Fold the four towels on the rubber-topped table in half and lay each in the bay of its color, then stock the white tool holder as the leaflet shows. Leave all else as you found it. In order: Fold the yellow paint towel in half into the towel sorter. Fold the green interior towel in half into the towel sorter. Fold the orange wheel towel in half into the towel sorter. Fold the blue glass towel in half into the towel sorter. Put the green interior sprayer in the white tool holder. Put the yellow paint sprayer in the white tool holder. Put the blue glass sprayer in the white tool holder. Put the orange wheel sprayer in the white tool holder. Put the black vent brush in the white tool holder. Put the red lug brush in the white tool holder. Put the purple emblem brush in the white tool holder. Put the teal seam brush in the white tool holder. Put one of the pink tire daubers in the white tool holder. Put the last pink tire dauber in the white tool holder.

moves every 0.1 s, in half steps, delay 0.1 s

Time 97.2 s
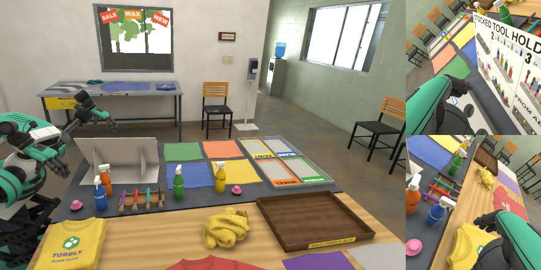C524 R354635452499600500600501500096t515488623i521606624m504606625r487607622l472604602e269630410 L360639571500600500400500500096t515512623i521394624m504394625r487393622l472396602e303641633

hold
E508500
E527501
E556503
E588504
E617505
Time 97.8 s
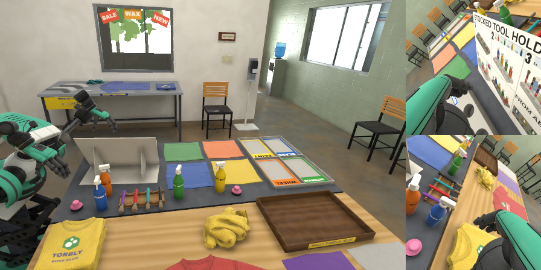C524 R354635452499600500600501500096t515488623i521606624m504606625r487607622l472604602e269630410 L360639571500600500400500500096t515512623i521394624m504394625r487393622l472396602e303641633

E640506
E654507
E659507
E654507
E640506
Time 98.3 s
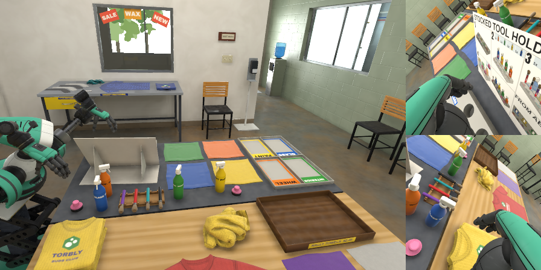C524 R354635452499600500600501500096t515488623i521606624m504606625r487607622l472604602e269630410 L360639571500600500400500500096t515512623i521394624m504394625r487393622l472396602e303641633

E618505
E589504
E555502
hold
hold
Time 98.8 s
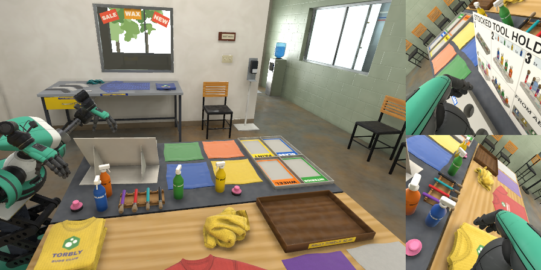C524 R354635452499600500600501500096t515488623i521606624m504606625r487607622l472604602e269630410 L360639571500600500400500500096t515512623i521394624m504394625r487393622l472396602e303641633

hold
hold
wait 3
R497492499 L497492499
R496480500e492482501 L496480500e512496497
R494468500499500498500e485464500 L494468500501500497500e514488497
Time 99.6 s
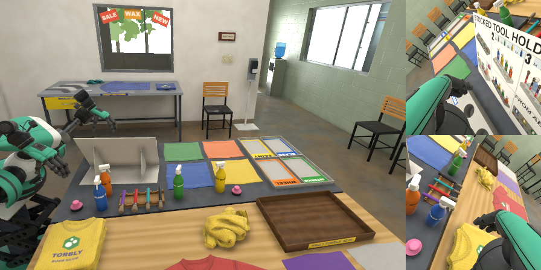C524 R353634452499600500600501500096t515488623i521606624m504606625r487607622l472604602e269630410 L359638571500600500400500500096t515512623i521394624m504394625r487393622l472396602e304640633

R494458500e482448499 L494458500e507474497
R494452500e483442500 L494452500e504466494
R497444499502500499500e483436505 L497446499e504460490
R500450500e484440504 L500450500500500500500e501460491
R500458500e486444502 L500456500e496462495
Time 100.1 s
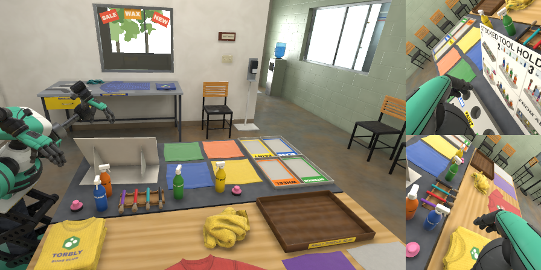C524 R352620452500600501600500500096t515488623i521606624m504606625r487607622l472604602e265616411 L358625571502600500400502500096t515512623i521394624m504394625r487393622l472396602e306633631

R500460500e486444502 L500460500e494462496
R500458500499500498500e486444503 L500458500e494460496
R500458500e488446503 L500458500e493462494
R500462500e490448502 L500462500e494464496
R500460500e490446502 L500462500e494462496
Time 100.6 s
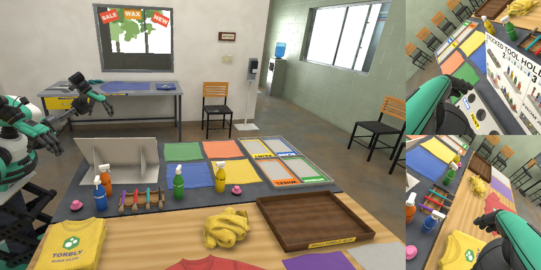C524 R352609452501600500600499500096t515488623i521606624m504606625r487607622l472604602e262600412 L358613571502600500400502500096t515512623i521394624m504394625r487393622l472396602e304622629

R500458500e491444504 L500460500e493460494
R500458500500500500500e491444504 L500458500e493460494
R500458500e491446506 L502458499e495460493
R503458501e493448505 L503458501e497464493
R503464501e495450504 L502462499e497466493
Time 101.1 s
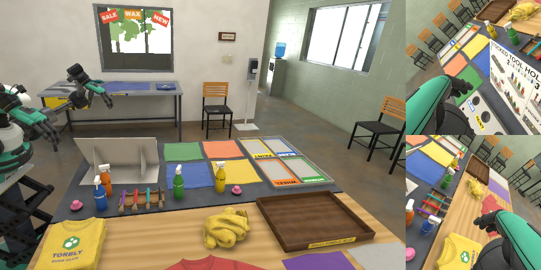C524 R352598452501600500600499500096t515488623i521606624m504606625r487607622l472604602e259585414 L358602571502600500400502500096t515512623i521394624m504394625r487393622l472396602e303611628

R502464499500500500500e494450502 L502464499e495466493
R502460499e495450504 L502462499e497464493
R502460499500500500500e496450506 L503460501e500466489
R503466501e497454503 L503466501501500502500e502472488
R504472500e497458499 L503474501e501476491
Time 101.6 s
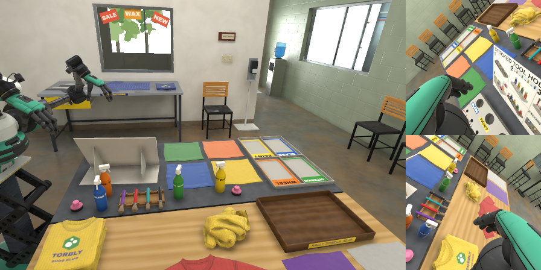C524 R353588452500600500600500500096t515488623i521606624m504606625r487607622l472604602e258572415 L359591571502600500400502500096t515512623i521394624m504394625r487393622l472396602e302602625

R504482500500500500500e499468498 L503484501e501488493
R502494499501500502500 L502494499e506500493
L502502499e505504496
R502500499 Le505504496
R500496500
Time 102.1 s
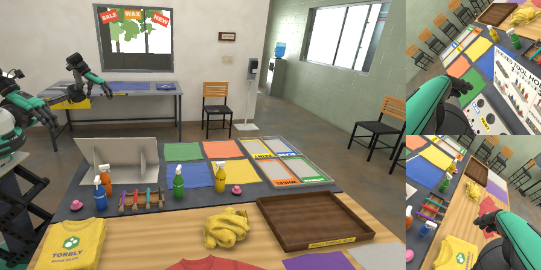C524 R354585452499600501600501500096t515488623i521606624m504606625r487607622l472604602e258565415 L360589571501600500400501500096t515512623i521394624m504394625r487393622l472396602e302600624

hold
hold
B499502499
B496507498
L499498503498500501500 B494512497
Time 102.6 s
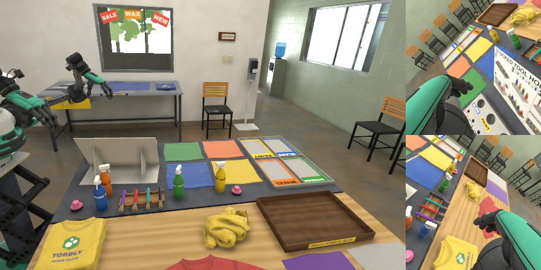C524 R353585452499600501600501500096t515488623i521606624m504606625r487607622l472604602e258565415 L360589571501600501400501501096t515512623i521394624m504394625r487393622l472396602e303600624

B492517496
B489522495
B486526494
B484530493
B482535491
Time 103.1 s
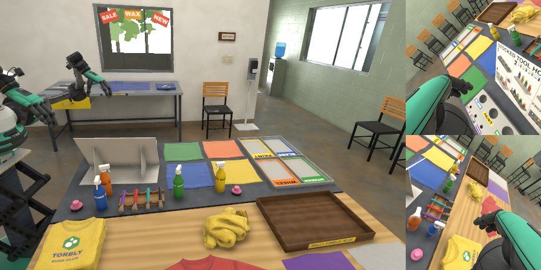C524 R346585461499600501600501498096t515488623i521606624m504606625r487607622l472604602e251565425 L355589580500600500400500502096t515512623i521394624m504394625r487393622l472396602e299600633

B481539490
B479542490
B478544490
B477546489
B476548488
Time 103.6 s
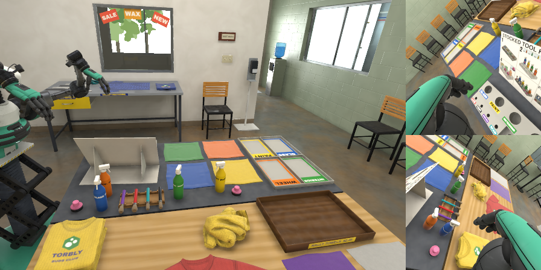C524 R333585480499600501600501495096t515488623i521606624m504606625r487607622l472604602e237565446 L346589598500600500400500506096t515512623i521394624m504394625r487393622l472396602e293600652

B475549488
B475549488
B475550488
B476549488
B476547488
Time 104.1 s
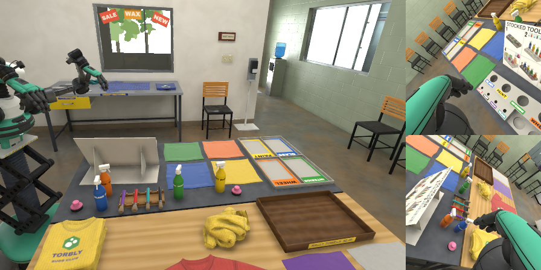C524 R317585502499600501599501490096t515488623i521606624m504606625r487607622l472604602e220565472 L336589620500600500401500511096t515512623i521394624m504394625r487393622l472396602e285600676

B477546489
B478544490
B480540490
B481537491
B483534492
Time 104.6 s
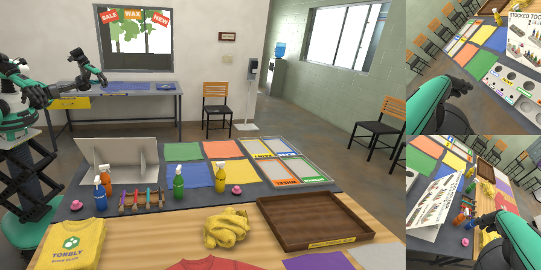C524 R305585523499600500599501486096t515488623i521606624m504606625r487607622l472604602e206565497 L328589640500600499401501515096t515512623i521394624m504394625r487393622l472396602e280600698

B485529493
B487525494
B490520495
B493515496
B495510497
